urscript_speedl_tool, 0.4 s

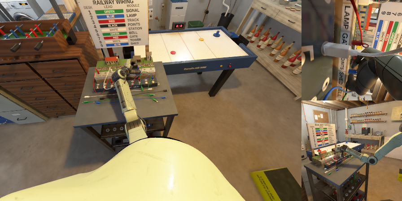R -95 595 740, 73 49 48, -47 -14 87, 11, tips 22 35 129, 24 77 130, 8 53 87, -13 47 78. Base. Camera 668, 0 81 58, 100 0 0

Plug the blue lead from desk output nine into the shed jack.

speedl(in_tool([-0.002, 0.002, -0.028, 0.02, 0.14, 0.04]), a=5)
rq_move(231)
set_thumb([0.000, 0.004, 0.000])
set_index([0.000, -0.006, 0.003])
set_middle([0.000, 0.000, 0.000])
set_ring([0.000, 0.000, 0.000])
set_base([0.000, 0.000, 0.000])
